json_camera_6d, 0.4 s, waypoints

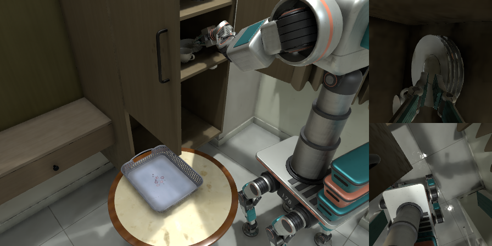R 633 -439 1301, 0 78 63, 88 -30 37, 144. L 65 -472 1675, -52 -1 85, 33 92 21, 10. Camera 1588, 0 -78 -63
{"right": {"position": [0.633, -0.439, 1.301], "rotation": [-0.480, -0.550, 0.683, 0.877, -0.303, 0.371], "gripper": 0.144}, "left": {"position": [0.065, -0.472, 1.675], "rotation": [0.789, -0.387, 0.477, 0.327, 0.922, 0.207], "gripper": 0.010}}

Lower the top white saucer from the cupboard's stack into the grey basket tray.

{"right": {"position": [0.633, -0.439, 1.301], "rotation": [-0.479, -0.550, 0.684, 0.878, -0.302, 0.372], "gripper": 0.144}, "left": {"position": [0.065, -0.463, 1.682], "rotation": [0.789, -0.391, 0.474, 0.349, 0.920, 0.178], "gripper": 0.010}}
